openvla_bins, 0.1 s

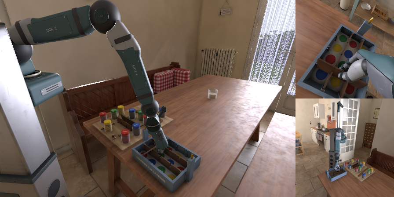R 49 234 737, -14 57 81, 50 75 -44, 0, tips 15 36 125, 24 50 126, 6 52 124. Base. Camera 1303, -2 -92 -39

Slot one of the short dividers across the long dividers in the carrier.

128 128 129 128 131 117 0 128 128 128 128 128 128 128 128 128 128 128 128
